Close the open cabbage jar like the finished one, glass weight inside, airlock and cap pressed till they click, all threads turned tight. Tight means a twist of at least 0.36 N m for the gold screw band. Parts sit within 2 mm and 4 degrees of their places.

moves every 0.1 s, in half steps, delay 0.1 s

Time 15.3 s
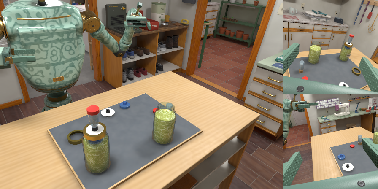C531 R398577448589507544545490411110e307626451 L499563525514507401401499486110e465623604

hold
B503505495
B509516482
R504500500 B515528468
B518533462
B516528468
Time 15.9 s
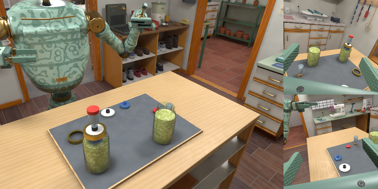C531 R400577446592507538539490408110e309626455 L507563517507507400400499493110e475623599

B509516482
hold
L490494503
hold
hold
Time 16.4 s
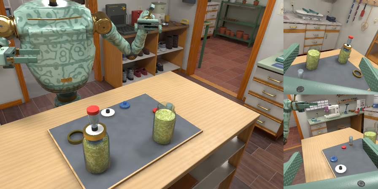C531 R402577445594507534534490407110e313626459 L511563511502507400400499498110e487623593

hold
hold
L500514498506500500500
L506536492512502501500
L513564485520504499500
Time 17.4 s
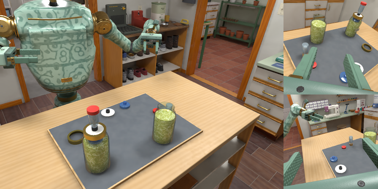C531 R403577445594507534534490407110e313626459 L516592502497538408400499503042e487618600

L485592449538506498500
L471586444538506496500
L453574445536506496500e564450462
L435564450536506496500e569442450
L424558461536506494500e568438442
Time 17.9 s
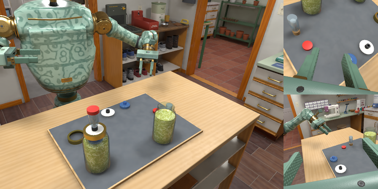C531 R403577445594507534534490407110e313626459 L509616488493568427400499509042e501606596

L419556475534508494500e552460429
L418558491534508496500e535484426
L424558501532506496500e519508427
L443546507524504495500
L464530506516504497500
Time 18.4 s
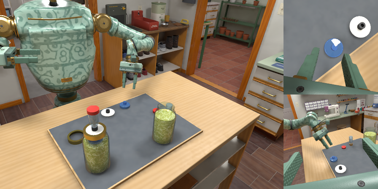C531 R403577445594507534534490407110e313626459 L489633484494588453401500514042e514599578

L482514505508502498500
hold
hold
hold
L500508496
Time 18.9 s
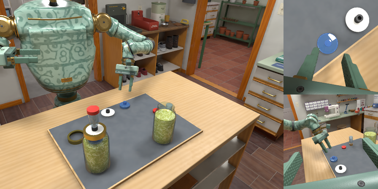C531 R403577445594507534534490407110e313626459 L486636484494591458401500515042e514601573

L503518490
L503530484
L503540478
L501542478
L499536482500500500500
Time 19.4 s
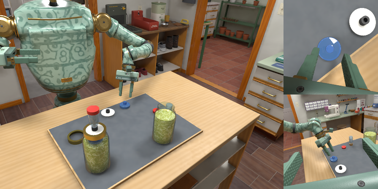C531 R403577445594507534534490407110e313626459 L487644480494591458401500515042e512605571

L499528486
L499524490
L496516494
L498510496
hold
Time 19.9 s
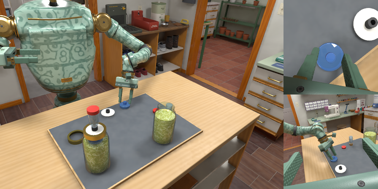C531 R403577445594507534534490407110e313626459 L486651477494591458401500515042e510610569

hold
L500498500500500500467
hold
hold
hold
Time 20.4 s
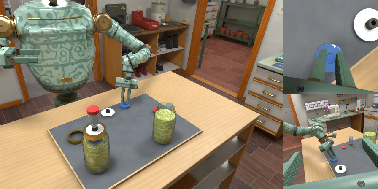C531 R403577445594507534534490407110e313626459 L486651477494591459401500515017e509611568

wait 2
L500492500
L502480498
L506458492500498500500
L513438485500496500500
L524424473500494500500
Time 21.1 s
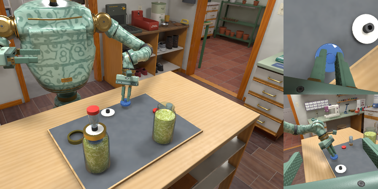C531 R403577445594507534534490407110e313626459 L487644475494591458401500514016e511609567

L534416462500494500500
L541416450500492500500e514474439
L548418443500492500500e510474432
L552424437500492498500e508466430
L554430433500492498500e510450434
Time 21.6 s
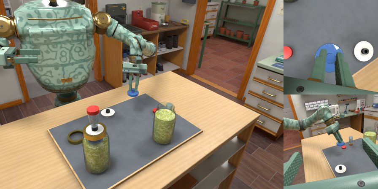C531 R403577445594507534534490407110e313626459 L498622463497591458400500507016e515601553

L558436429498492498500e508448436
L561442428498492500500e502448436
L563448424498490500500e496448434
L565454422498490498500e490444433
L565466422498492498500e484448433
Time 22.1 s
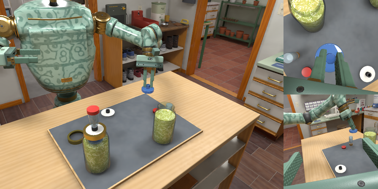C531 R403577445594507534534490407110e313626459 L515606444500591458400499499016e516587534

L563474426498492498500
L550488441
L532496462498496498500
L517500483
L506502496500498498500
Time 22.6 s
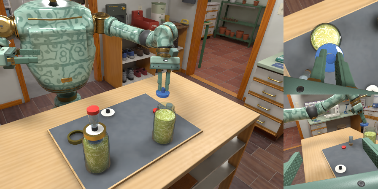C531 R403577445594507534534490407110e313626459 L529602429502591458400499494016e511576518

hold
hold
L500500492
L505500480
L508504466
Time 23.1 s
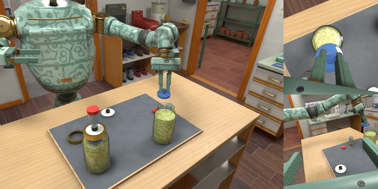C531 R403577445594507534534490407110e313626459 L529602427503591458400500493016e510576516

L511510459
L510514467
L505518480
L503518490
L500518496
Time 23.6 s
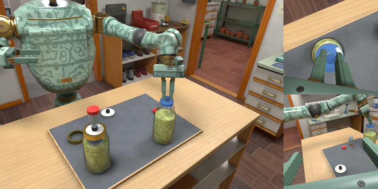C531 R403577445594507534534490407110e313626459 L532606419503591458400500493016e503573507

L500518500
L500520502
L500524502
L498528502
L498530502
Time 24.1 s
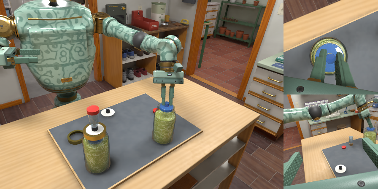C531 R403577445594507534534490407110e313626459 L532612419503591458400500493016e503576507

L500526500
L500518500
L498512502
hold
L500500502
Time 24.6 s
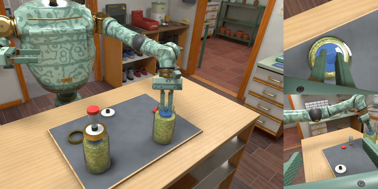C531 R403577445594507534534490407110e313626459 L532618419503591458400500493016e503580507

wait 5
L500496502
hold
hold
hold
L498498502498500500510
L498498502498500500505
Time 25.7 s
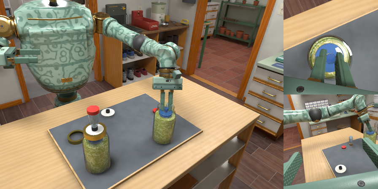C531 R403577445594507534534490407110e313626459 L532618419503591458400500493016e503580508

L500500502500500500500
L500500500
L500496500
L500488500
L500476502
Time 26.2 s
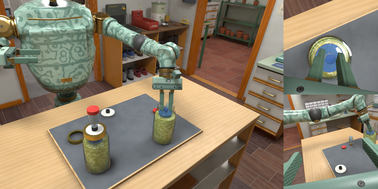C531 R403577445594507534534490407110e313626459 L532618419503591458400500493021e503580508

L498464502
L494458508500502500500
L483458517498504500500
L466468532494508500500
L447484551494512502500
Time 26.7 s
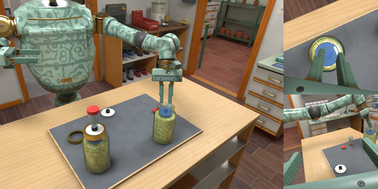C531 R402577445594507534534490407110e313626459 L530609420503590457400500494021e505577510

L434502566492514502522
L423516571490516501500
L419526575490518503500
L421534573492518504500e515550577
L421540571492518504500
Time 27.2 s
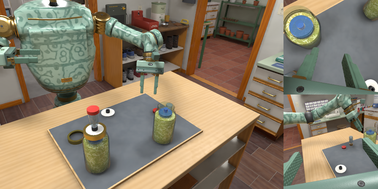C531 R403577445594507534535490407110e313626459 L512610436497586450400501508043e515587532

L422542569492516504500
L424546567490516503500
L424550565490518505500
L422552563492518505500
L422554559492518505500
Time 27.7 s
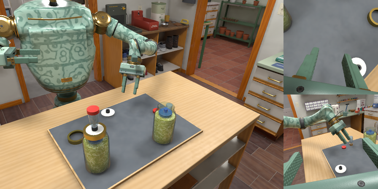C531 R403577445594507534535490407110e313626459 L490622454487581443403501523043e516598552

L426556556490516505500
L429558550492516505500
L442550538494514504500
L458536523496510502500
L477522513498506502500
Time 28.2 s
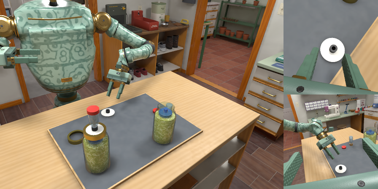C531 R403577445594507534534490407110e313626459 L470638468475576440408500539043e513605567

L492508505498502502500
hold
L500500500
hold
L500504498
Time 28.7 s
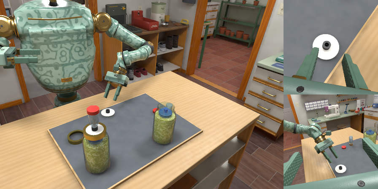C531 R403577445594507534534490407110e313626459 L468640469474575439408500540043e512606568

L500508492
L499518484
L498528474
L498532472
L495530476
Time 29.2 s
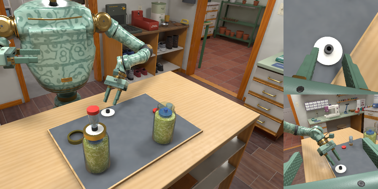C531 R403577445594507534534490407110e313626459 L468646465473575440408500540043e510609565

L493526480
L491522483
L493516488
L496508492
L498504496
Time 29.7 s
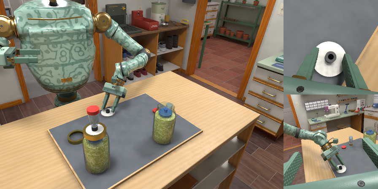C531 R403577445594507534534490407110e313626459 L466652460473575440408500540043e507615560

hold
hold
L500498500500500500466
hold
hold
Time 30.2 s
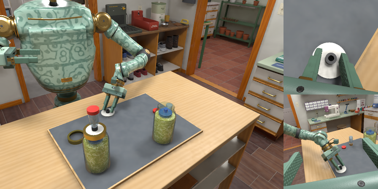C531 R403577445594507534534490407110e313626459 L466652459474575439408500540019e507615560

L500500502
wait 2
L500490500
L504478498500498500500
L512454493500494500500
L521434489500490500500
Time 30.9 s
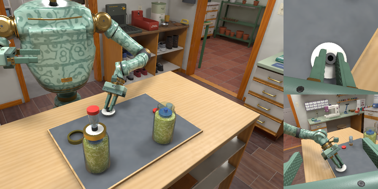C531 R403577445594507534534490407110e313626459 L467649459474575439408500539018e507614559

L533422480500486500500
L546418473500482500500
L554420467500482498500
L560426464500482498500
L567430460500482500500
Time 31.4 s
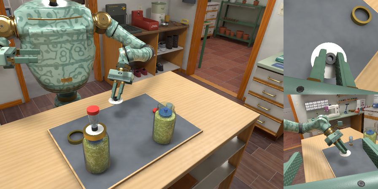C531 R403577445594507534534490407110e313626459 L479628452484575436403500525018e512606553

L571434458500482500500
L573442456500482500500
L577448455500480498500
L579452453500480498500
L581458451500482498500
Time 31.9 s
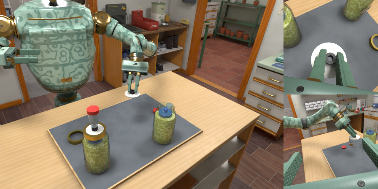C531 R403577445594507534534490407110e313626459 L499611441495575434400500507018e515598543

L583470451498482498500
L577480455498482500500
L558488466500486500500
L537496478500492498500
L517500489
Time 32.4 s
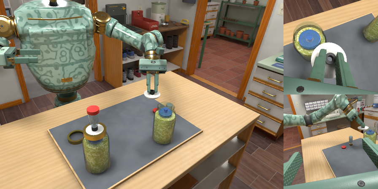C531 R403577445594507534534490407110e313626459 L519605430504576435400499493018e514591533

L506500498
hold
hold
L506500492502498500500
L515500483506500500500
